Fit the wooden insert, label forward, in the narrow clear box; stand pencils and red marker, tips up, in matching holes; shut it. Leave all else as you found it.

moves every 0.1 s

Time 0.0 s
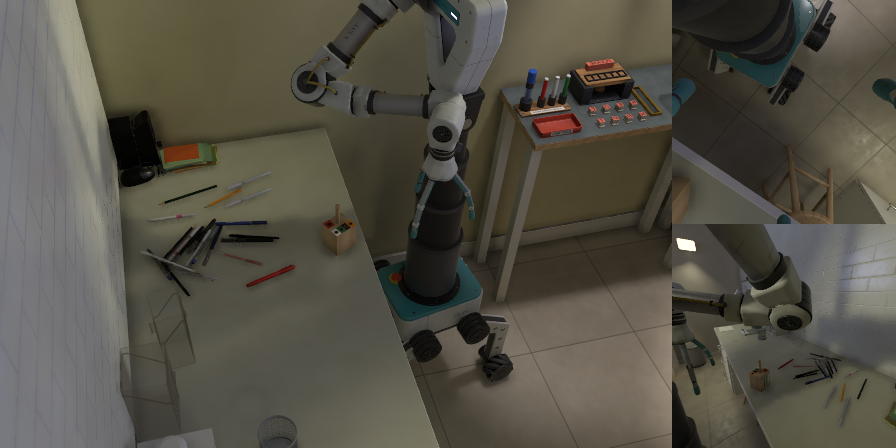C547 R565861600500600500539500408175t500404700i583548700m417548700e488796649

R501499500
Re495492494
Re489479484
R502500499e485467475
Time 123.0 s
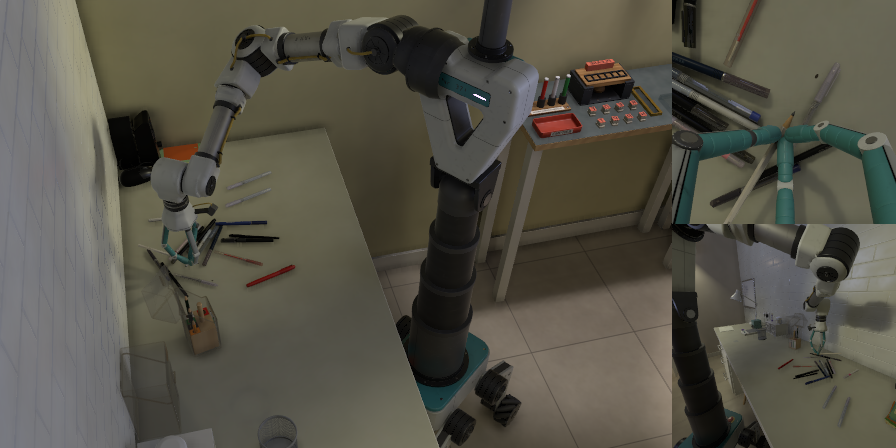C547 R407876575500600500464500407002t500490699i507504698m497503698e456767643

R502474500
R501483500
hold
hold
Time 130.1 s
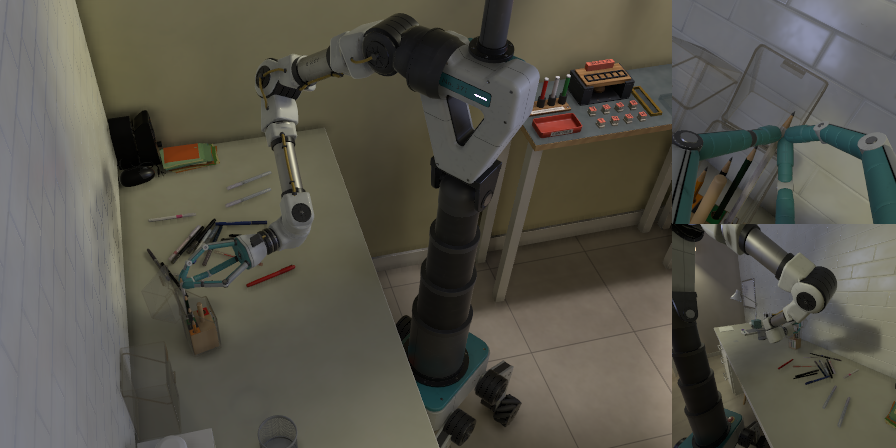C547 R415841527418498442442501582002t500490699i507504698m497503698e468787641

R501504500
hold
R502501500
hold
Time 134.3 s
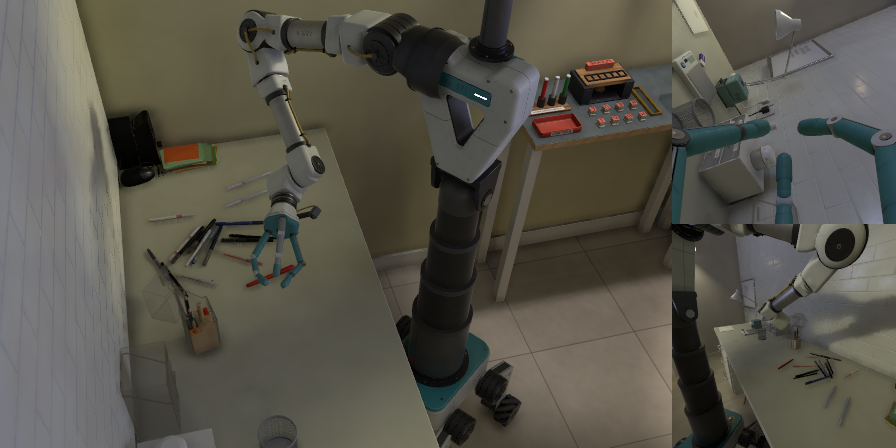C547 R468819510496500400422438503030t500479700i518511700m482511699e458759651

R535522507515478521500
R530527511516478521500
R527530514517478521500
R522533518518479521500
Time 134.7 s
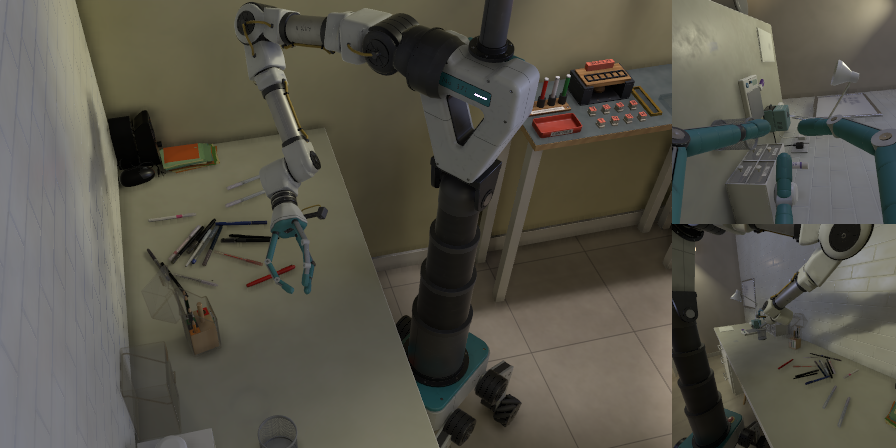C547 R483831514522524405447422468030t500479700i518511700m482511699e457754652

R517535521518480521500
R512537524519481521500
R507538527520481521500
R502537530521482521500
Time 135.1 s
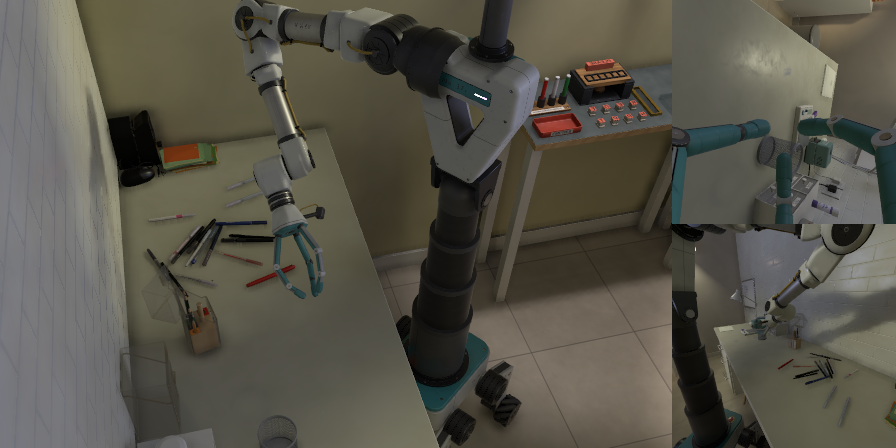C547 R487844522533547418473422444030t500479700i518511700m482511699e456751652

R498536533521482521500
R493535536522483520500
R487533538522483520500
R481530539523484520500
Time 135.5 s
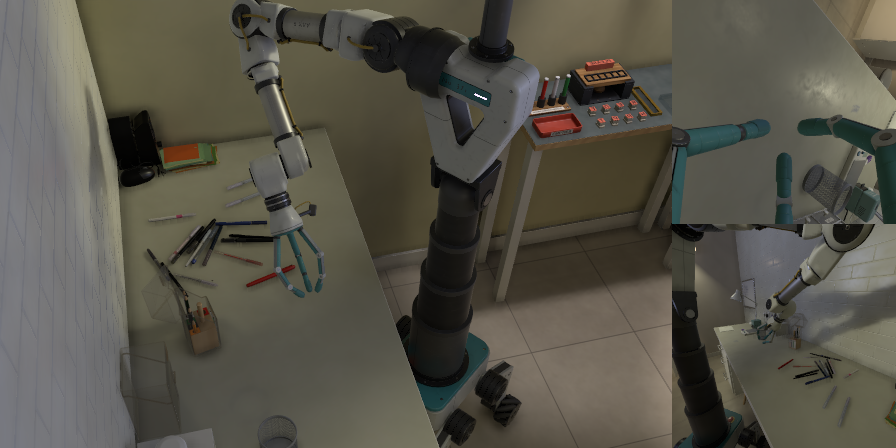C547 R484860537532576444508439421030t500479700i518511700m482511699e455750650

R475527540523485520500
R470522543524486520500
R465518545524487521500
R462513544524488520500
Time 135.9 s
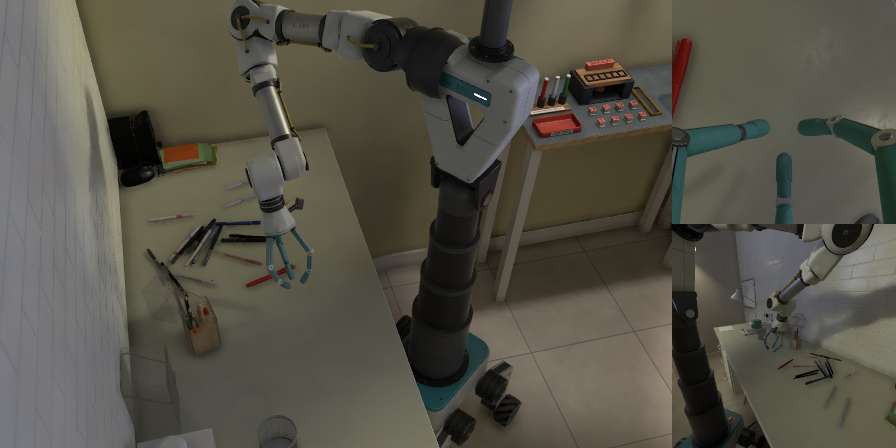C547 R473870553519594472535467412030t500479700i518511700m482511699e454751649

R463508541523490519500e496503493
R469503533519492515500
R478501524514494511500
R488500513508497507500
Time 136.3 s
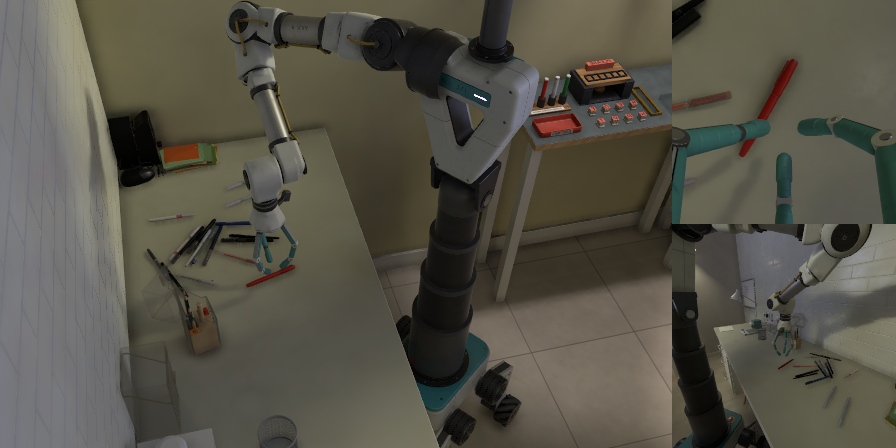C547 R461873567503600497547496412030t500479700i518511700m482511699e453752647

R496499506
hold
hold
hold
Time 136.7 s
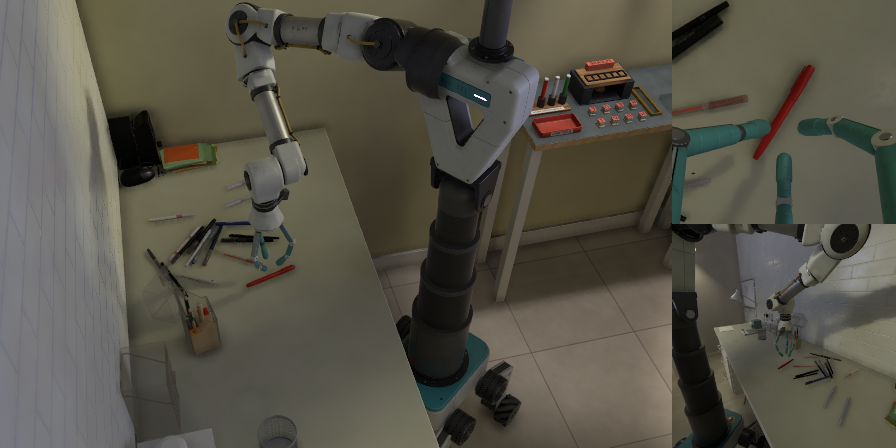C547 R459873569500600500548500412030t500479700i518511700m482511699e453752647

R505505502
R509511504
R514519507
R517524509
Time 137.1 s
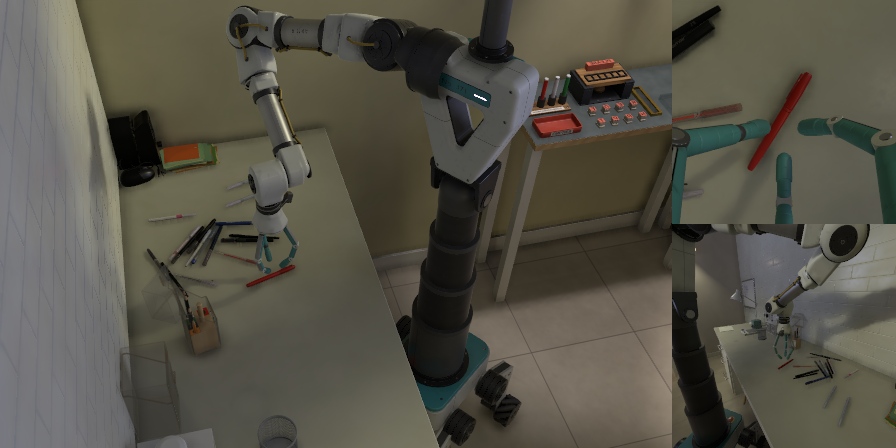C547 R462878571500600500548500412030t500479700i518511700m482511699e453754646

R516526509501500499500
R511523506
R506518503
R503514501
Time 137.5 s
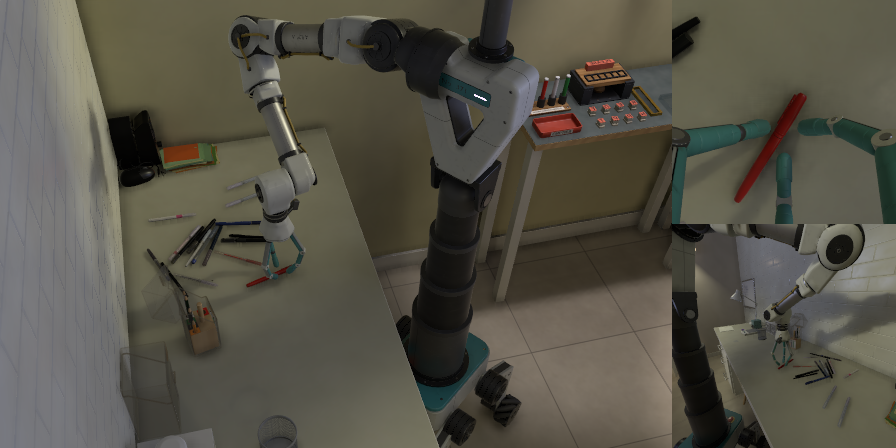C547 R465886573501600501548500412030t500479700i518511700m482511699e454759645

R502509501
R502506500
hold
hold
R501500500
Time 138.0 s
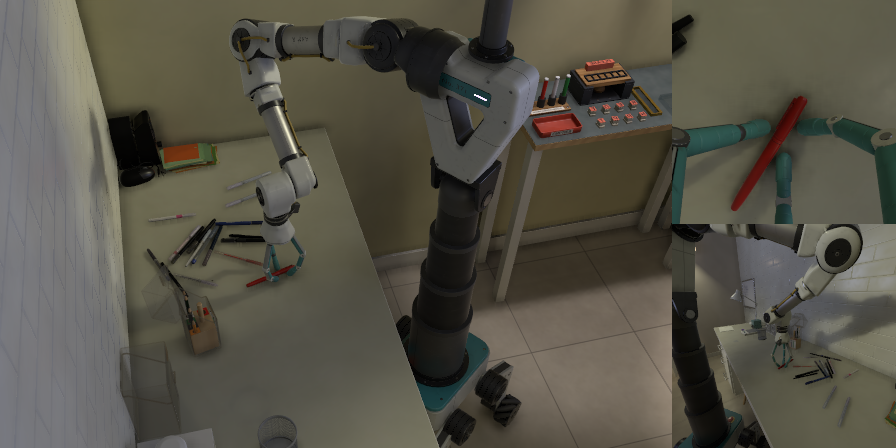C547 R465888573501600500548500412029t500479700i518510699m482510699e454761645

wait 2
Rt500505500i496498500m504498500
hold
Rt500505500i496498500
Rt500505500i496498500m504498500
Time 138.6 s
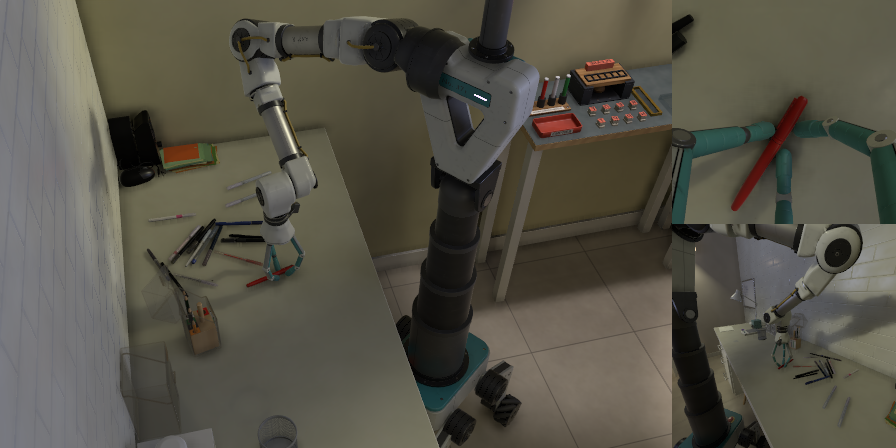C547 R465888573501600501548500412020t500484699i515508699m485508699e454761645

Rt500505500i496498500
Rt500501500i496498500m504498500
Ri496497500m504498500
Rt500499500i496497500m504497500
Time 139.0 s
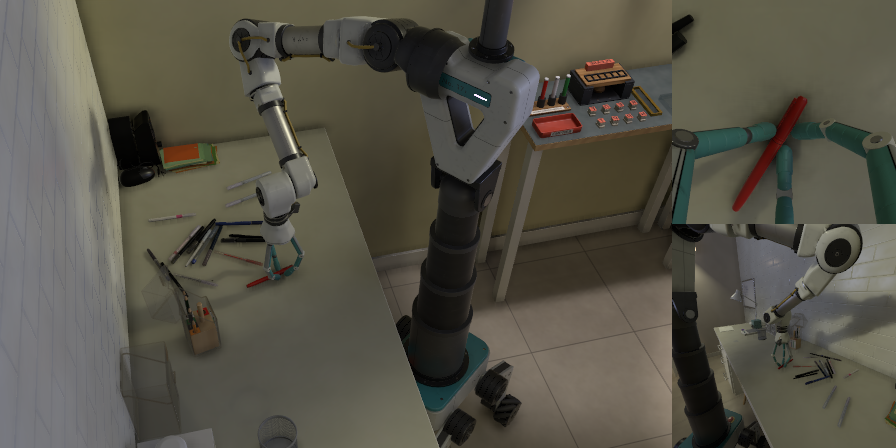C547 R465888573501600501548500412015t500485700i512507700m489507699e454761645

Ri500499500m504497500
Ri501500500m504497500
Rm504497500
Rm505497500
Rm505496500
Rm505496500
